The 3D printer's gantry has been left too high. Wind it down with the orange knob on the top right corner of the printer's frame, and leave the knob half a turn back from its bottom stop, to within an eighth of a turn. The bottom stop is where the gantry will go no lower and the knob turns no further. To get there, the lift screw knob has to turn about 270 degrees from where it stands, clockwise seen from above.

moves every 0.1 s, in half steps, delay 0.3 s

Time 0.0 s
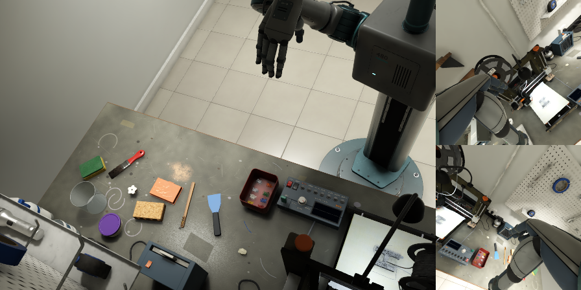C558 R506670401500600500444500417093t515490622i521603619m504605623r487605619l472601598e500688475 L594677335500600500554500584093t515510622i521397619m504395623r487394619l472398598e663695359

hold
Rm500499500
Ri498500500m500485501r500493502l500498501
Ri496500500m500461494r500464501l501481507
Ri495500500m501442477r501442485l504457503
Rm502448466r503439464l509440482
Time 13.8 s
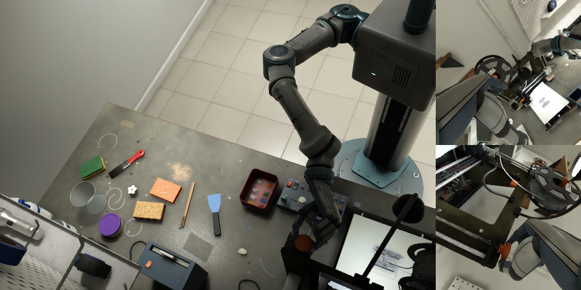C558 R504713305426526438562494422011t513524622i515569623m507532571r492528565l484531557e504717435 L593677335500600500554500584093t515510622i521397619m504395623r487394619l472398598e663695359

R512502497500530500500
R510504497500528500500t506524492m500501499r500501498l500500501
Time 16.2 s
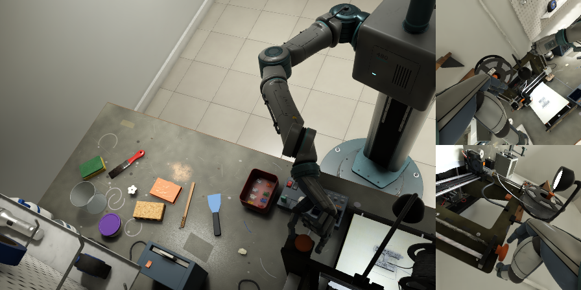C558 R504713306453526416587495450026t515516622i515579623m506536584r491532578l482531569e499723439 L593677335500600500554500584093t515510622i521397619m504395623r487394619l472398598e663695359

R494502498498450500500
R496502498498460500500
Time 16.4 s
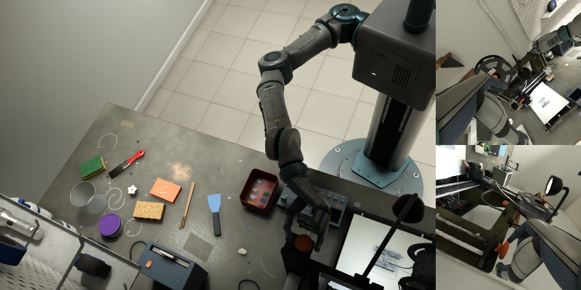C558 R504713306464527411592495461026t515516622i515579623m506536585r491531578l482532570e499725438 L593677335500600500554500584093t515510622i521397619m504395623r487394619l472398598e663695359

R498502500498472502500
R500500502498486502500
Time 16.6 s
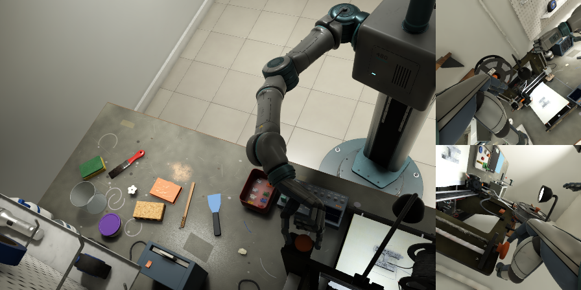C558 R503713306486527405599495484026t515516622i515579623m506536586r491531578l482532570e505727431 L593677335500600500554500584093t515510622i521397619m504395623r487394619l472398598e663695359

hold
R496500500
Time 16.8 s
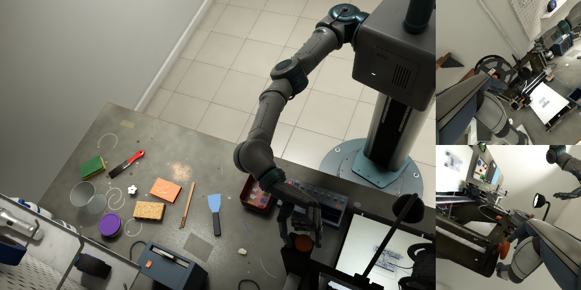C558 R504713306495526404600494493026t515516622i515579623m506536586r491531578l482532570e509725429 L593677335500600500554500584093t515510622i521397619m504395623r487394619l472398598e663695359

hold
hold
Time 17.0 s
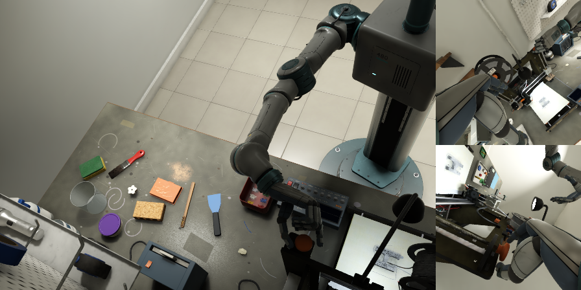C558 R504713306499525403600495498026t515516622i515579623m506536586r491531578l482532570e513722425 L594677335500600500554500584093t515510622i521397619m504395623r487394619l472398598e663695359

hold
Rt500501500i500497500
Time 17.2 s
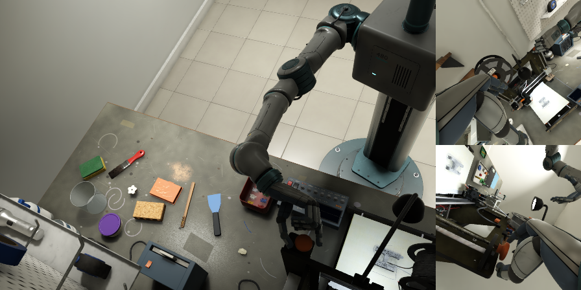C558 R504713306499525403600495497026t515516622i515579623m506536586r491531578l482532570e513721425 L593677335500600500554500584093t515510622i521397619m504395623r487394619l472398598e663695359

Rt500504500i500494500
hold
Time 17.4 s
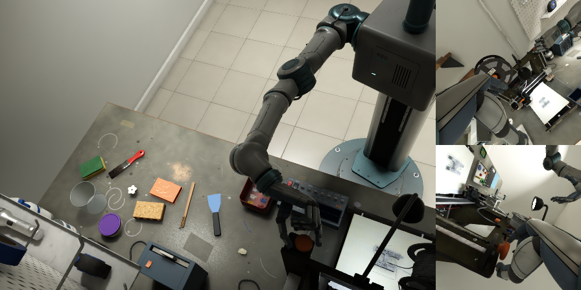C558 R504713306498526403600495497026t515516622i515579623m506536586r491531578l482532570e513721425 L593677335500600500554500584093t515510622i521397619m504395623r487394619l472398598e663695359

Ri500496500
Ri500496500
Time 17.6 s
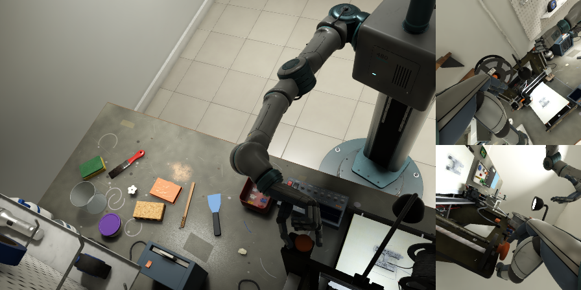C558 R504713306498526403600495497025t515516622i515577623m506536586r491531578l482532570e513721425 L594677335500600500554500584093t515510622i521397619m504395623r487394619l472398598e663695359

Rt500501500
R500502500t500503500i500497500
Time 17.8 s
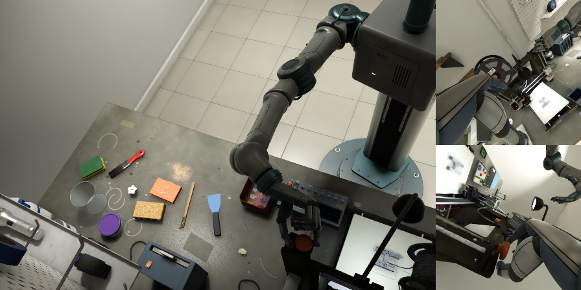C558 R504713306498526403600495497019t515520622i516572623m506536586r491531578l482532570e513721425 L593677335500600500554500584093t515510622i521397619m504395623r487394619l472398598e663695359

R500504500500502500500t500504500i500497500
R500504500t500504500i500497500
hold
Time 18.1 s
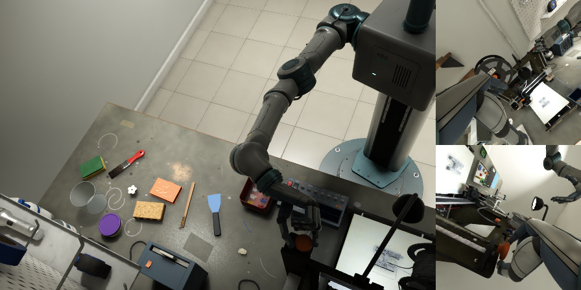C558 R504713306498526403600495497018t515520622i516570623m506536586r491531578l482532570e513722425 L594677335500600500554500584093t515510622i521397619m504395623r487394619l472398598e663695359

R502502500500508500500t501509498i501491498m500499497r500499496l501500498
R502502500502516500500t502514496i502485497m500498496l501499496
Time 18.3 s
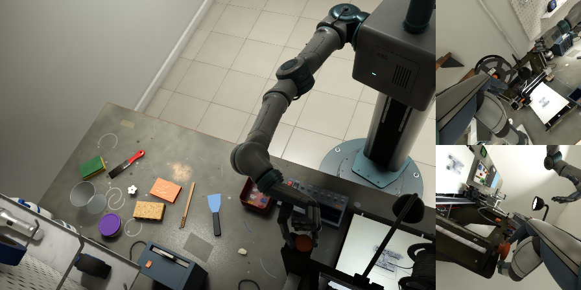C558 R504713306497526403600495496016t515522622i515570623m506536586r491531578l482532570e512723426 L593677335500600500554500584093t515510622i521397619m504395623r487394619l472398598e663695359

R502502500502522500500t502516496i502485497m500498496r500499496l502499496
R504502500500526500500t503518495i502483496m500498496r500499496l502499496
